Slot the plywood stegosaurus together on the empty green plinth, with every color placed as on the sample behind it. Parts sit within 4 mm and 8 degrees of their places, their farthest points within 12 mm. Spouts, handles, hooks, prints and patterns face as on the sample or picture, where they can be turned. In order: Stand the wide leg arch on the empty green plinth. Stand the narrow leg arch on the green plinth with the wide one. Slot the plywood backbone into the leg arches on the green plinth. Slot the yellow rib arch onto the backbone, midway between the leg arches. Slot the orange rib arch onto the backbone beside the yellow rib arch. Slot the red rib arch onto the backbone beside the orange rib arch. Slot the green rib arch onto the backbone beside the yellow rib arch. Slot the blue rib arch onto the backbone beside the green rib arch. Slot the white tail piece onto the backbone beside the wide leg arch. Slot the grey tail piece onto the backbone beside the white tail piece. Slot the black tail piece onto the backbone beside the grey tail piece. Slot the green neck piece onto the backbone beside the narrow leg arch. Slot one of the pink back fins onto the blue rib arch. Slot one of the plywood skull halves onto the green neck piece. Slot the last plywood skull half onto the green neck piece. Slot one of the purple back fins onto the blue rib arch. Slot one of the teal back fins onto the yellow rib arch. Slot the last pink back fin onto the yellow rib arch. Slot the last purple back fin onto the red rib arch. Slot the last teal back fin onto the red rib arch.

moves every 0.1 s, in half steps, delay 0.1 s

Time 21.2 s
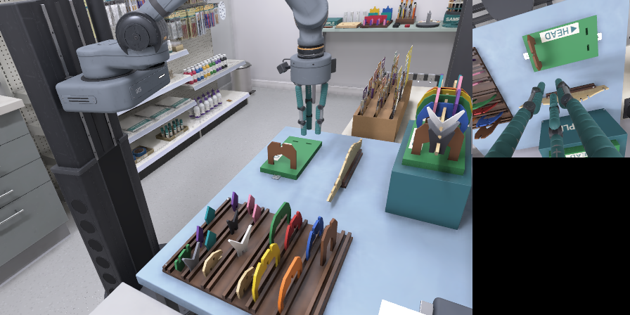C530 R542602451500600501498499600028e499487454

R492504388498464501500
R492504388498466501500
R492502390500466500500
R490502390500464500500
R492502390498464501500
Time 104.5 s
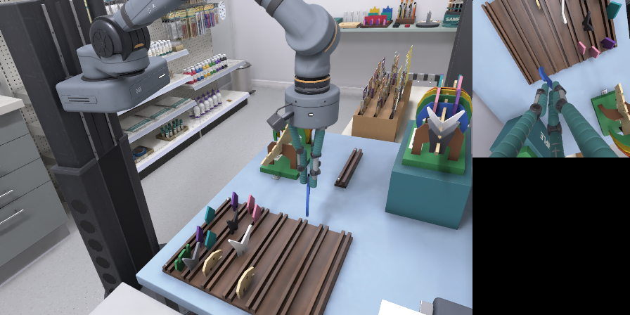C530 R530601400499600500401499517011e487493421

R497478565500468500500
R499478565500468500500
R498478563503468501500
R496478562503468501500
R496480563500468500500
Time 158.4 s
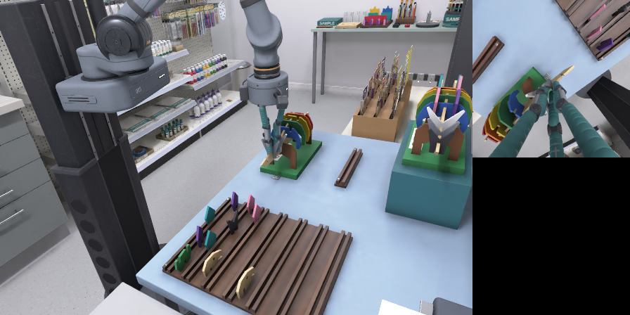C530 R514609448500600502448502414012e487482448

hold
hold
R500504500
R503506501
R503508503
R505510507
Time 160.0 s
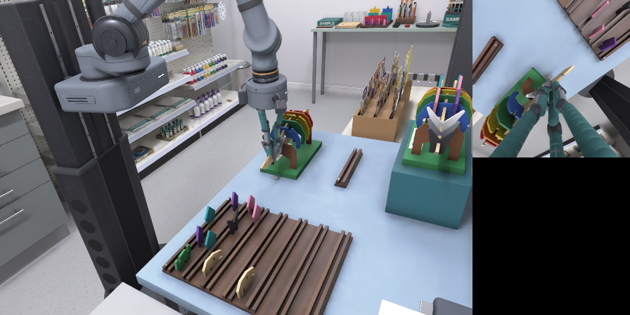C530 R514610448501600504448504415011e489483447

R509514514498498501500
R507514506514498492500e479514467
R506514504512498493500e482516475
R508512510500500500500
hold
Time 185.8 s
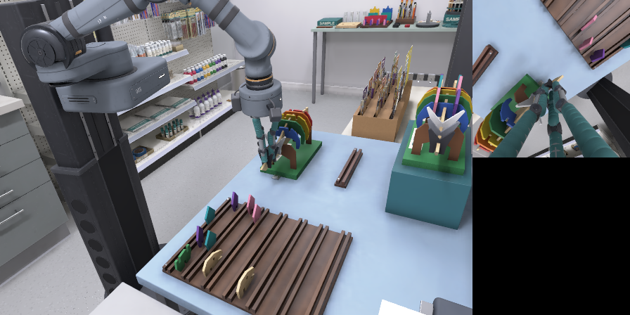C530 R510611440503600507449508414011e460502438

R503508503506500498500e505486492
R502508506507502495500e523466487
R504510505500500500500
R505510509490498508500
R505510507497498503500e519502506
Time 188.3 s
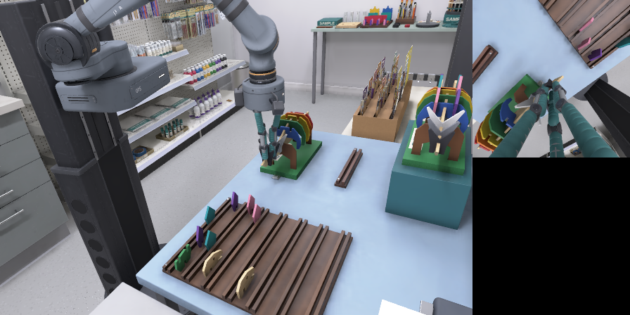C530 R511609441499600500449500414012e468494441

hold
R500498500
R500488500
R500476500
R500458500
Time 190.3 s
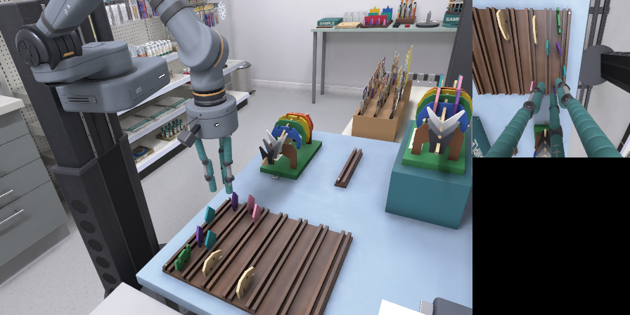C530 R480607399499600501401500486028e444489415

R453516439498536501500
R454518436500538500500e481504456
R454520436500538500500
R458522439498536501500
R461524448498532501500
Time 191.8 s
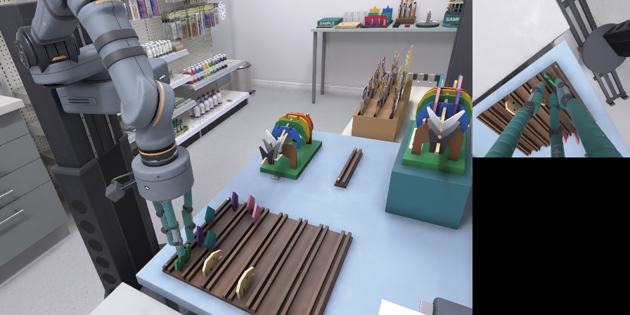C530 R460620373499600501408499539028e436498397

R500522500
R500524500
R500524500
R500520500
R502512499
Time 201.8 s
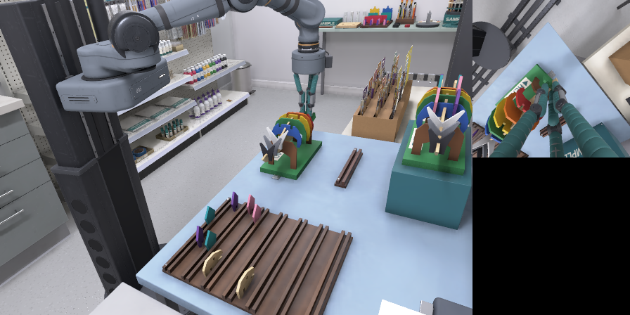C530 R549610505501600502551498586011e499513481

R495514491495500504500
R498514494492500507500
hold
R495514493
hold
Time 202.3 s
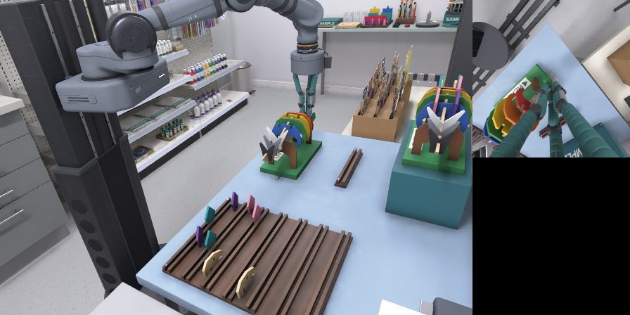C530 R549610505500600500551500586011e500514482

R495512493497502503500
R499506496493500505500
R500500500491500505510
R500500500493500505507
R500500500
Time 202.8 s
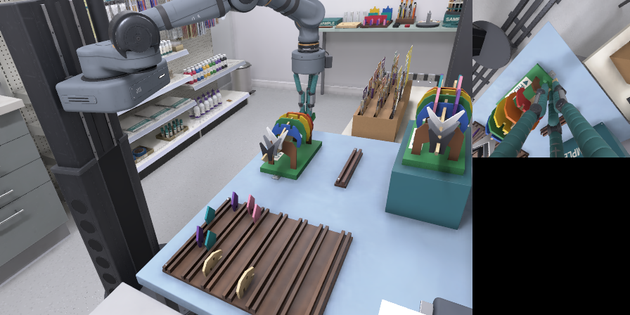C530 R549610505497600496551505586015e502514485

hold
R500500500
R500490500
R499478498
R496458491500496500500
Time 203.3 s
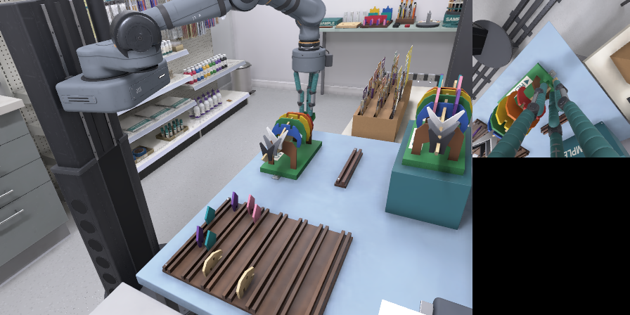C530 R549607505497600496551505586018e501512485

R490442478500490500510
R478438455500480500500e471450462
R467444431503470501500e461448442
R462458416503464501500e458454435
R460474412501462502500
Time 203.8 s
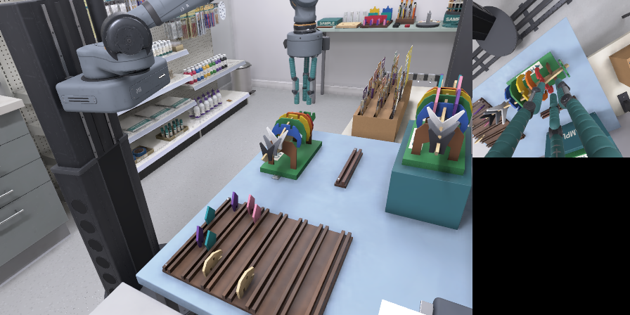C530 R543592491498600497531504595028e492499473

R461488414501462502500
R462494416501462504500
R459496415501462504500
R461496414501464502500
R461498414501464502500
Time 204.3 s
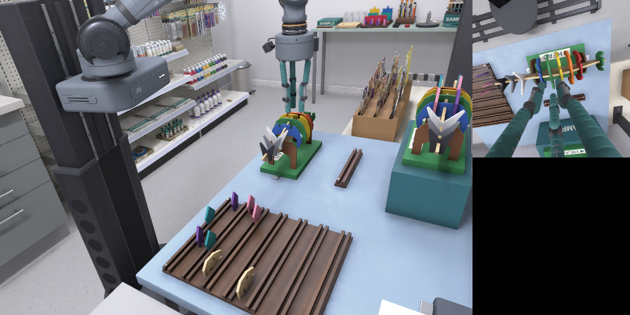C530 R531590467498600498495502600028e481490457

R459498415501462502500
R461502414501462502500
R461506414501462502500
R461512414500462500500
R461520414500462500500e469500452
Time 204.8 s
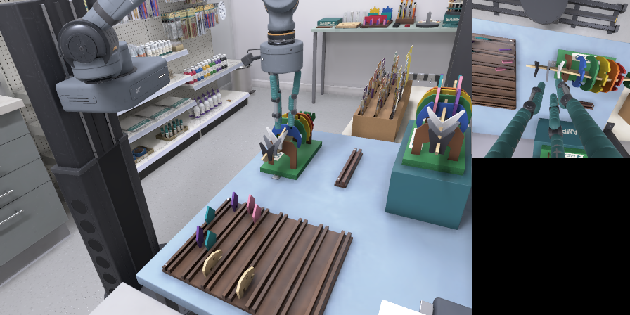C530 R520591443499600498459501591028e472485443

R461530414501462502500e473512451
R461538414501462502500
R461548414502462499500
R461556414502462499500
R461556414500462500500
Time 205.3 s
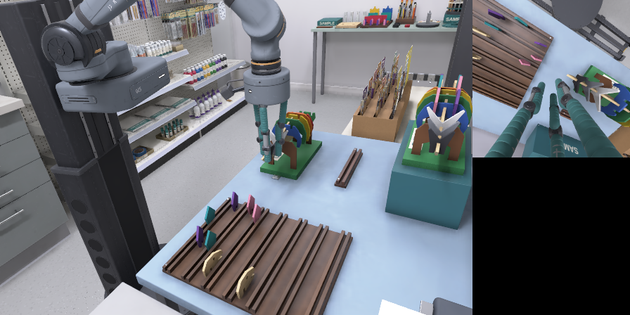C530 R509603420499600500429499571028e466490428

R462554418500464500500
R469550430500470500500
R476544449499478498500
R486536469499486498500
R492524486
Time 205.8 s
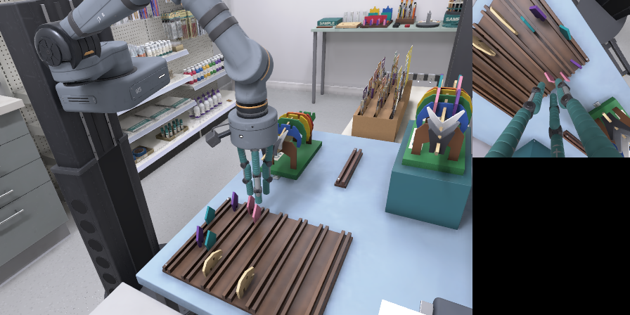C530 R501616403499600501414499551028e465498417

R498512494498498501500
hold
hold
hold
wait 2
R500510500
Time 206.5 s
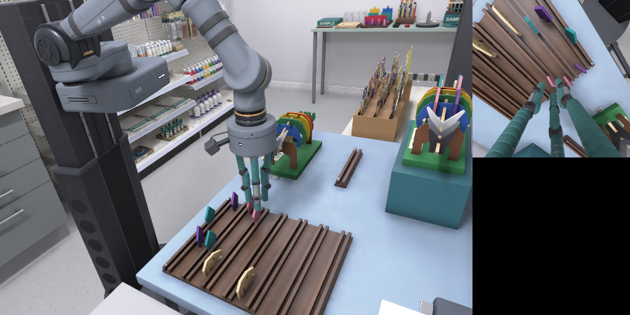C530 R501618403499600500413499550028e465499416

R500520500
R500524500
R500524500
R500524500
R502522499
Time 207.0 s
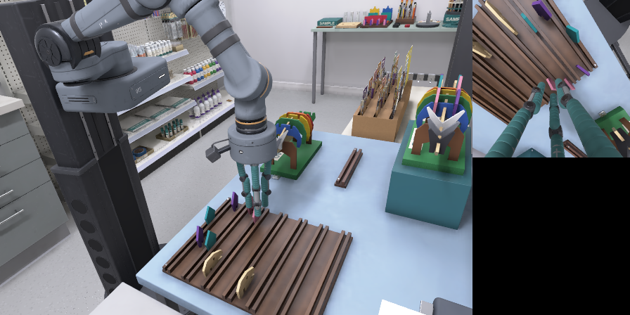C530 R501623403499600500413499550028e467504416

R500518500
R500510500
R500504500
R500502500
R500502500500500500472
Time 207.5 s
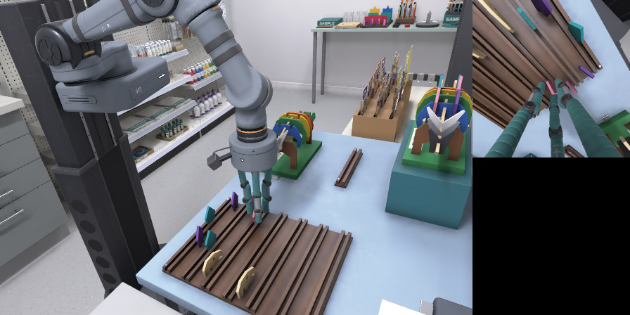C530 R501627402499600500413499550028e468506415

R500500500
hold
hold
hold
hold
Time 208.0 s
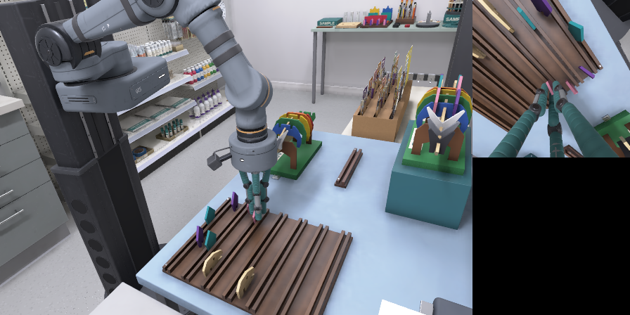C530 R501627403499600500413499550012e468506415

hold
hold
hold
hold
R500490500e493496503
R500478500e486486503
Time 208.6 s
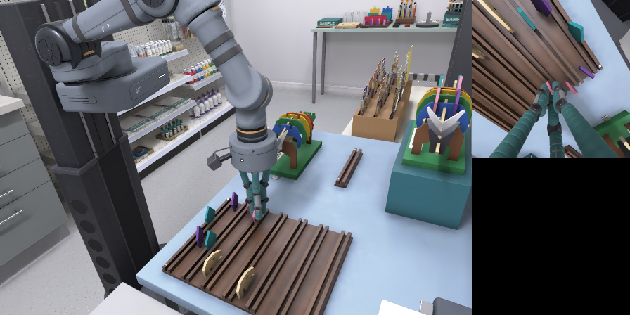C530 R501626403499600500413499550011e468505415

R500458500e483472506
R501442502
R502426516
R513412534
R518422558
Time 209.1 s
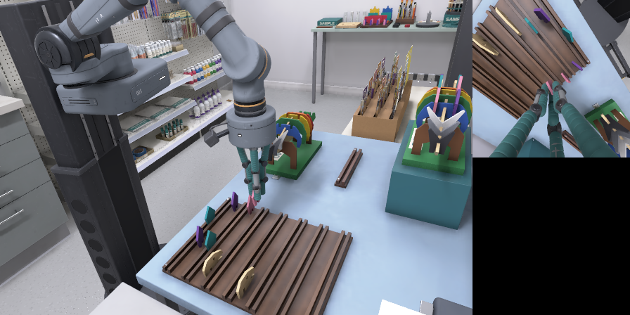C530 R502608406500600500413500550011e462493420

R524434574
R526442580499500503500
R527446582
R528448584
R526452586501502502500
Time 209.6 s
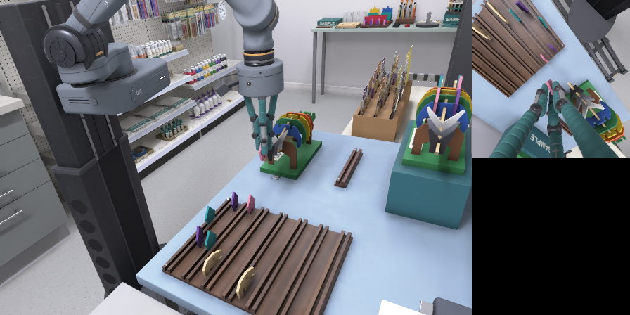C530 R509592427499600499413499550011e463482434

R530462589
R531472593
R532478595500500500500
R532484595e523508549
R532494595498500501500
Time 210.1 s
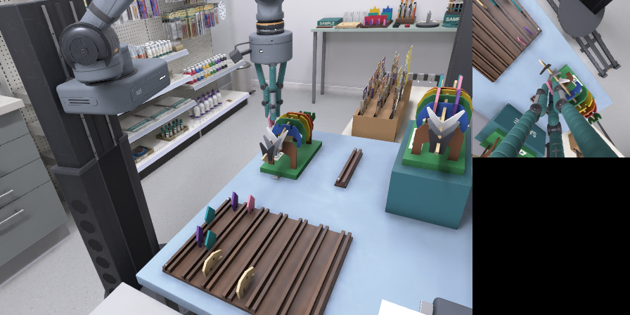C530 R518584453498600498414499551011e468481448

R529506592
R525524572
R518534547502502499500
R509532522
R503524507
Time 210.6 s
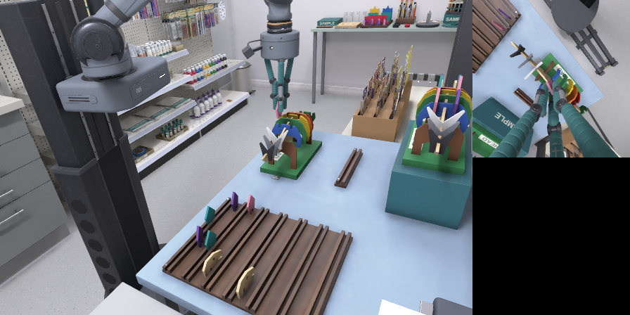C530 R524590470497600497414499552011e476486458

R499514503
R500504500
hold
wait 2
R500504500
R500510500
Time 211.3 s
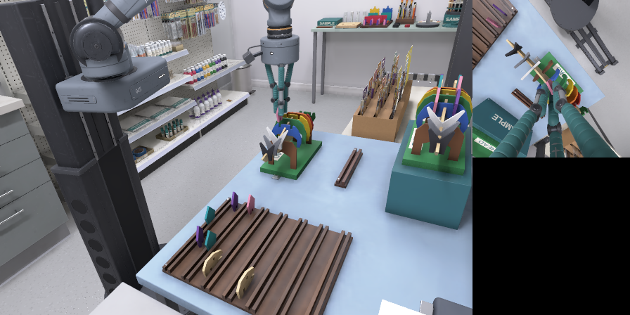C530 R524592470498600498414499552011e477487458

R500514500500498500500
R500516500
R500514500
R500510500
R502506499
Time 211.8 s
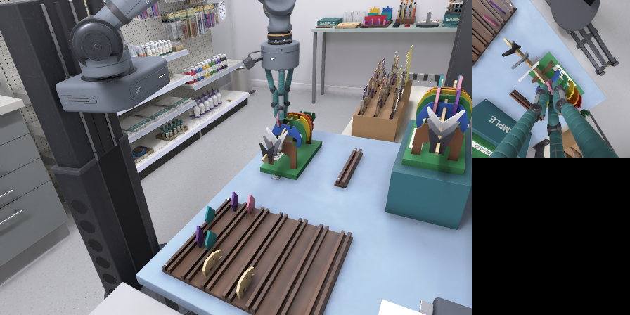C530 R523595470497600498414499551011e478489458

R502504499
hold
hold
hold
R498504501498500494500
R496506501496500489500
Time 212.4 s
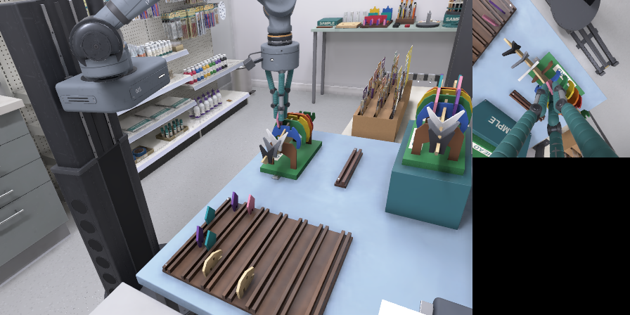C530 R523596470498600498414499551011e477489458

R494506502495500487500
R494504502496500489500
R494506502496502489500
R494508502496500491500
R494510502498500494500
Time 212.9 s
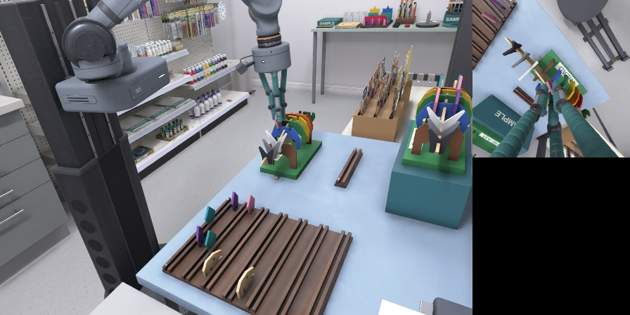C530 R522596470510599493415512551011e470487460

R498514501497500497500
R500518500
R500518500500500500500
R500518500500500500500
R500518500499500498500
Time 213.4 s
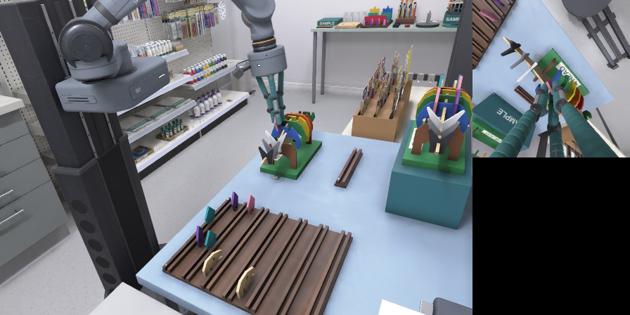C530 R522599470513599491415516550011e470488461

R502518499
R504516499499500498500
R504514499
hold
hold
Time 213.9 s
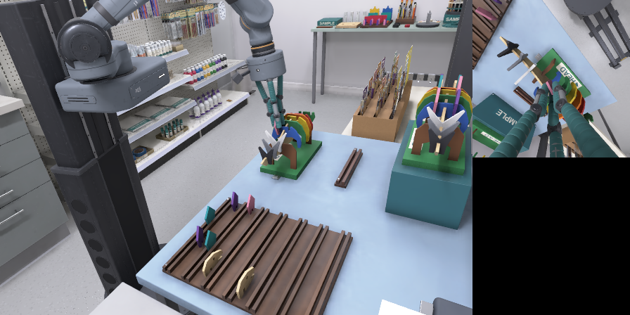C530 R521602470514598490415517550011e470489462

hold
R505504496505500509500
R508500493511500517500
R510498492512500521500
R508496493510500520500
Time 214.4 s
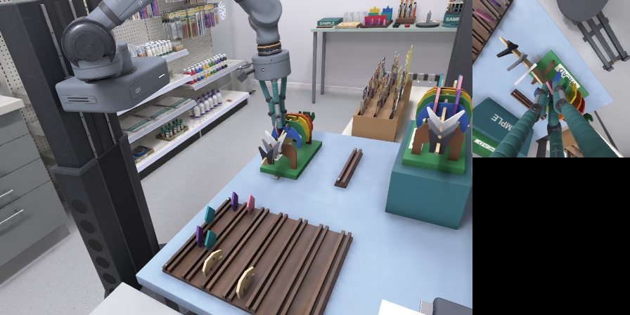C530 R522601469504600497414505551011e476490459

R505498496507500512500
R502500499503500503510
R500500500500500500507
hold
hold
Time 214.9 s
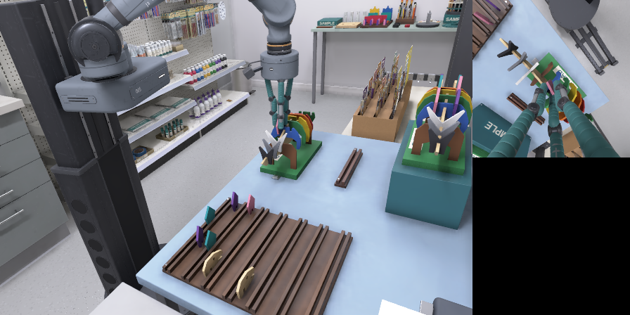C530 R523601469498600500414498551018e479491457

hold
R500490500
R500478500e488494496
R500460500
R499448492
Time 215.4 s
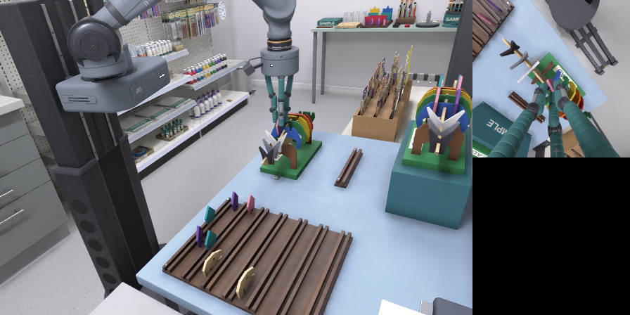C530 R523596469498600500414498551018e477489457

R490458457
R478478421500500500510
R474498403
R473514401
R474522405
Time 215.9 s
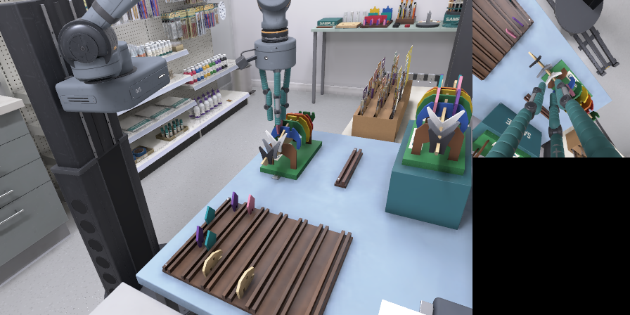C530 R518590452498600500414499551028e471484448

R475524407
R474526405
R474526403e484516446
R476526402499498498500e481518445
R474524405e486518446
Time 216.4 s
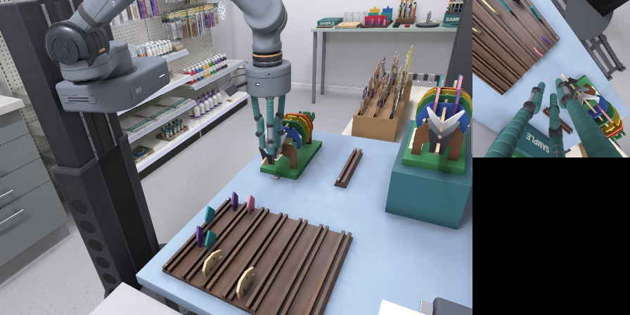C530 R510598423499600501414498551028e466487430

R474524405e486518446
R476526404e488522445
R474526405
R474524405
R474524405
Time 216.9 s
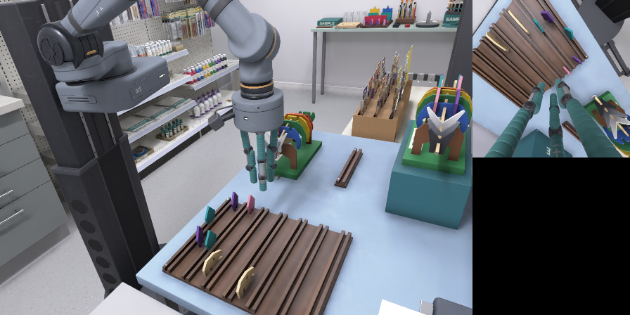C530 R503605396499600501414498550028e463493414

R476526404
R476526404
R474526405497498499500
R474524405
R475524407
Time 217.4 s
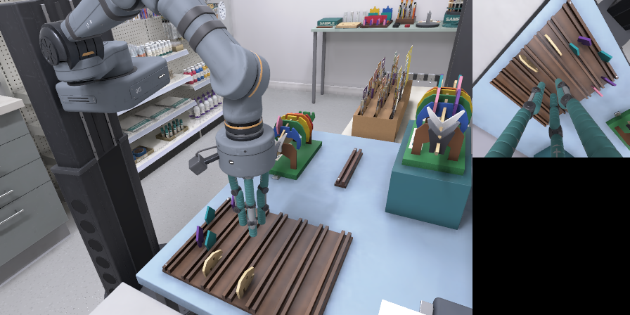C530 R496612370499600501413499550028e460502398

R478524421e484542459
R483520438
R489514459
R495512476
R498508488
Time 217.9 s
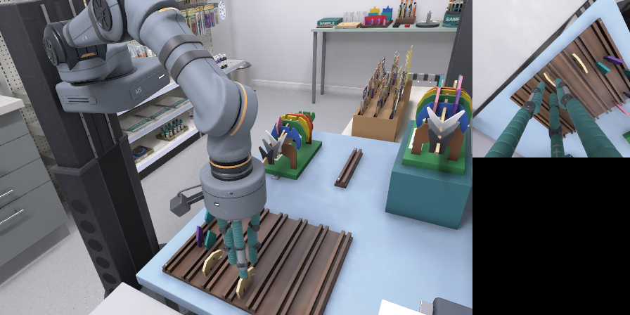C530 R492618355499600501413499550028e458511390

hold
hold
hold
R500508500
R500516500500498500500
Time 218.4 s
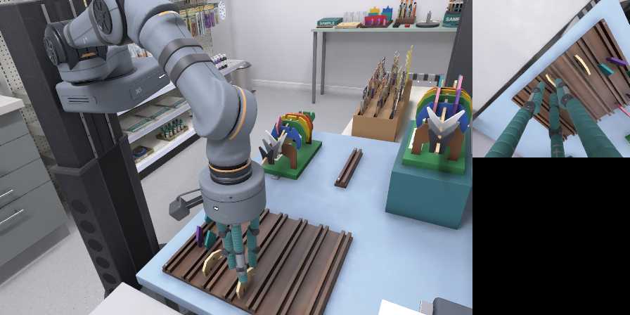C530 R492618354499600500413499550028e458512389

R500518500
R502518499500498500500
R502524499500498500500
R500530500
R500522500
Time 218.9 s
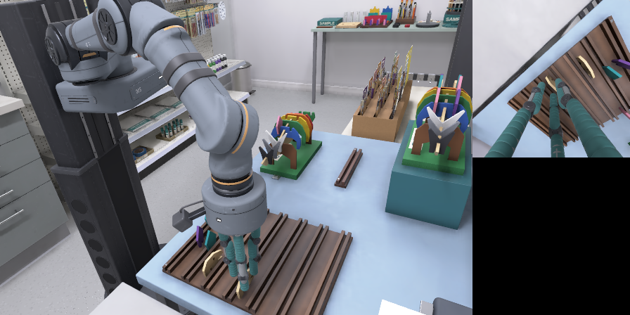C530 R492625354499600501412499548028e459517389

R500512500
hold
R500502500
hold
R500500500500500500472
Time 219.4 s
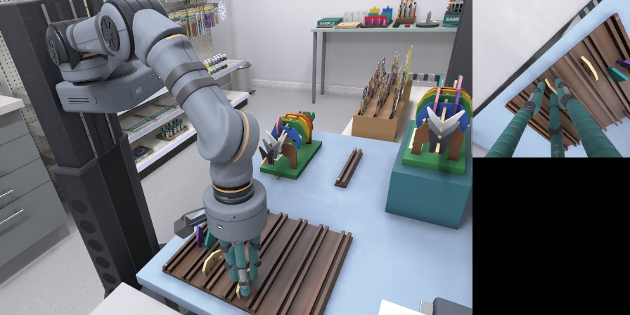C530 R492627354499600501412499548028e459518388

hold
hold
hold
hold
hold
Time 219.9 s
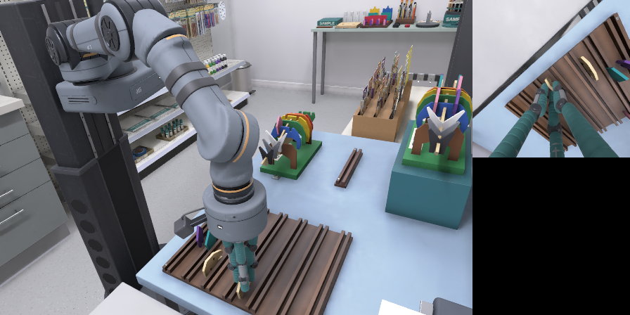C530 R492626354499600501412499548012e459518388

hold
hold
R500490500
R500480500
R498464501
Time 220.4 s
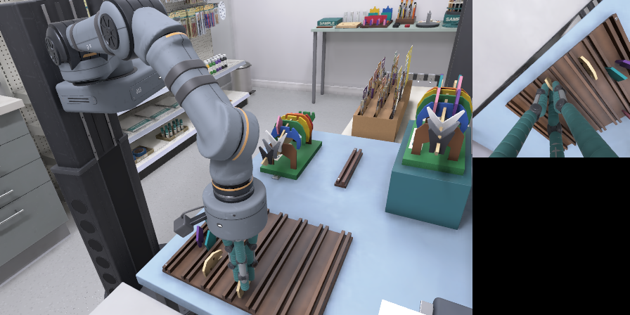C530 R492624354499600500412499548011e459516389

R501452508
R514450537
R526456574
R531462587e513454551
R530468585e510464550
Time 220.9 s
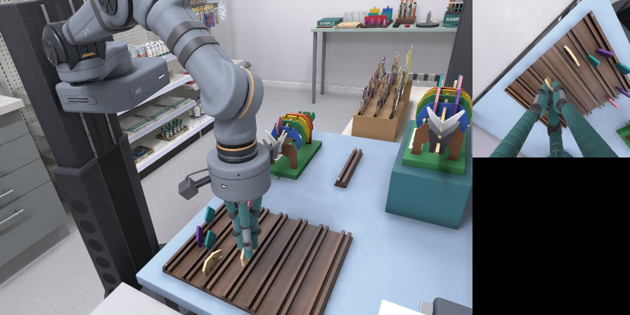C530 R496612367499600499412500548011e460503398

R529470583e510464550
R529470581502502499500e511468547
R529470583
R529470583
R529470583
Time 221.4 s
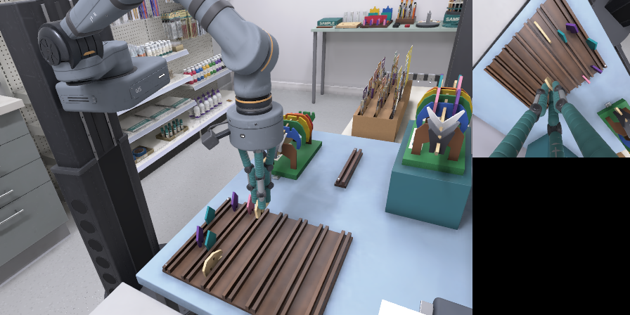C530 R505603390500600499413500549011e463494411

R529470583
R529470583
R529468583
R529468583
R529470581502502499500
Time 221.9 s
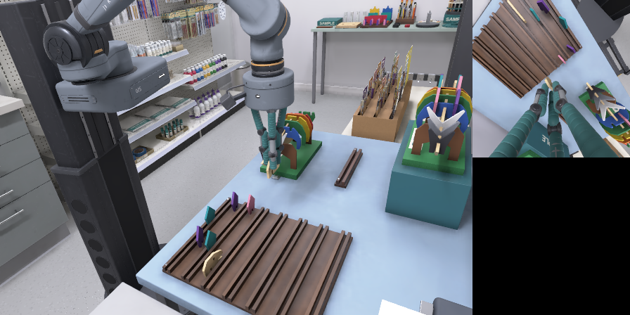C530 R513594413500600500413500549011e466487425

R529470581e508490544
R527470582
R528470584
R530472585
R530480585
